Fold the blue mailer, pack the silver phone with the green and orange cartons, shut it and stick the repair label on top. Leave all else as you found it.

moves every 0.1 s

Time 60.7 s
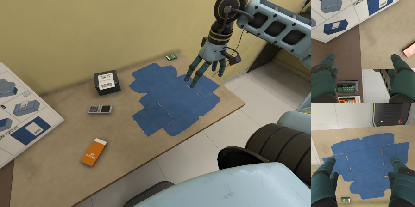C552 R544580344500600500411500455112t519434631i519566631m481566631r481434631e604544301 L374586264500600500589500545112t519566631i519434631m481434631r481566631e378545188 E473552

R500500499 L500499499
R500497499 L501497499
R500490499e500490500 L501490499e500490501
R501480499e500482500 L501481499e500482501
R501471499e499474501 L500472499e500474501
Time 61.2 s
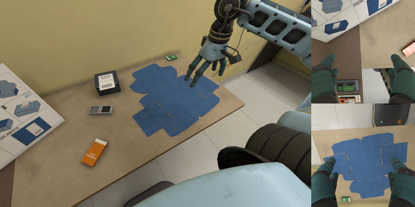C552 R544579344500600500411500455112t519434631i519566631m481566631r481434631e604543301 L375585264500600500589500545112t519566631i519434631m481434631r481566631e378544188 E473552

R501470499e499472501 L500470499e500473501
R501471499e499473501 L500471499e500473501
R500475499e500475500 L500474499e500475501
R500480499e500478500 L501479499e500477500
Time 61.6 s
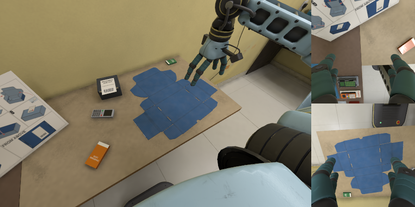C552 R544578344500600500411500455112t519434631i519566631m481566631r481434631e604543301 L374584264500600500589500545112t519566631i519434631m481434631r481566631e378544189 E473552

R500487499e501483500 L501487499e500482500
R501494499e500489500
hold
hold
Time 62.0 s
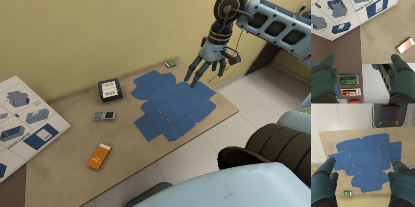C552 R544580344500600500411500455112t519434631i519566631m481566631r481434631e604543301 L374586264500600500589500545112t519566631i519434631m481434631r481566631e378544189 E473552

hold
hold
B500498500
B501491501
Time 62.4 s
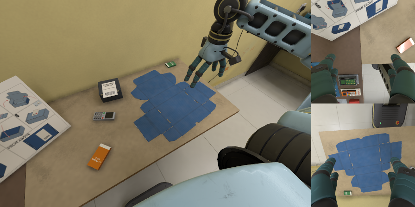C552 R544580344500600500411500455112t519434631i519566631m481566631r481434631e605543301 L375586264500600500589500545112t519566631i519434631m481434631r481566631e378544189 E473552

B503481501
B505471502
B507462502
B509453503
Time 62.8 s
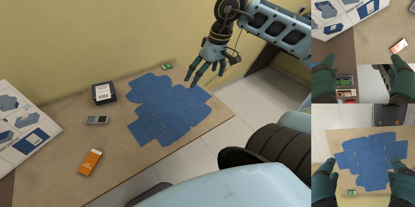C552 R545580345500600500411500455112t519434631i519566631m481566631r481434631e603544300 L375586264500600500589500545112t519566631i519434631m481434631r481566631e377544188 E473552

B510446503
B510440504
B511436504
B512433504
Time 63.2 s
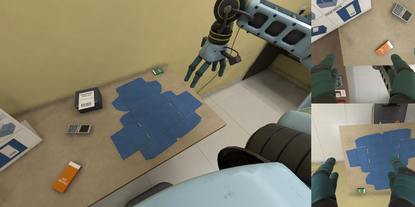C552 R544580344500600500411500455112t519434631i519566631m481566631r481434631e602543299 L375586264500600500589500545112t519566631i519434631m481434631r481566631e375544187 E473552

B512431504
B511431504
B511433504
B511437504
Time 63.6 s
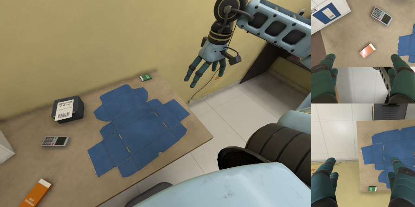C552 R544580344500600499411500455112t519434631i519566631m481566631r481434631e601543298 L374586264500600500589500545112t519566631i519434631m481434631r481566631e375544186 E473552

B511441504
B509447504
B508455503
B506464502
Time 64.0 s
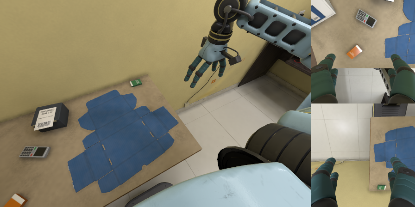C552 R544580344500600499411500455112t519434631i519566631m481566631r481434631e602543299 L374586263500600500589500545112t519566631i519434631m481434631r481566631e376544187 E473552

B505473501
B503482501
hold
hold
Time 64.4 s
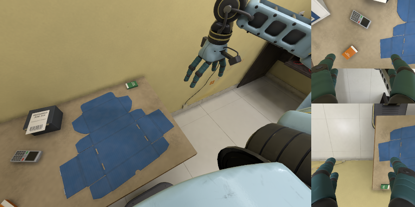C552 R544580344500600499411500455112t519434631i519566631m481566631r481434631e604543300 L374586263500600500589500545112t519566631i519434631m481434631r481566631e377545188 E473552

hold
hold
hold
hold
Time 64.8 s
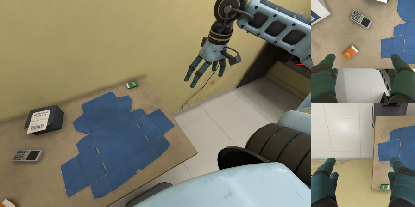C552 R544580344500600500411500455112t519434631i519566631m481566631r481434631e605543301 L375586264500600500589500545112t519566631i519434631m481434631r481566631e378544188 E473552

E509501
E533505
E564510
E589513
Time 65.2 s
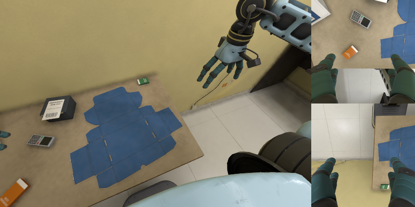C553 R561580336500600500405500469112t519434631i519566631m481566631r481434631e614543285 L381586282500600500595500531112t519566631i519434631m481434631r481566631e373544207 E482553

E594514
E576511
hold
hold
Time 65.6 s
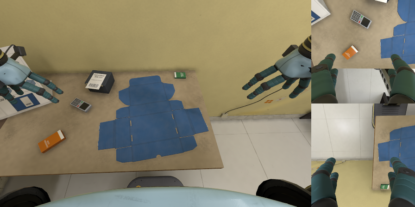C556 R589579314500600500400500499112t519434631i519566631m481566631r481434631e625542248 L402585315500600500600500502112t519566631i519434631m481434631r481566631e372543246 E499556

hold
hold
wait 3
L501500499
L504502499500499498500
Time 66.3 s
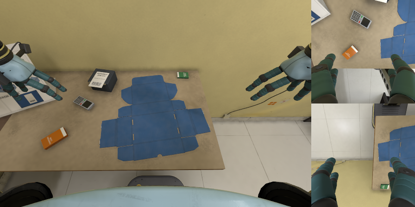C556 R591579312500600500400500500112t519434631i519566631m481566631r481434631e625542247 L403585317500600500600500500112t519566631i519434631m481434631r481566631e372543248 E500556

L512505498499498495500
L523509497497497490500
L535514496495495485500
L547517494493492480500
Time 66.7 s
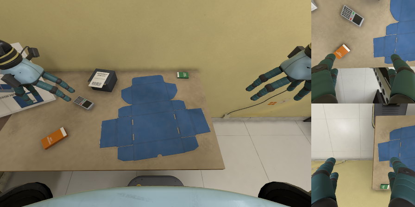C556 R591579312500600500400500500112t519434631i519566631m481566631r481434631e625542247 L411588316512599496599489504112t519566631i519434631m481434631r481566631e372543249 E500556

L558519491490488475500
L569518487485483471500e502505512
L578515485480478466500e502509513
L585509483473473463500e503510515
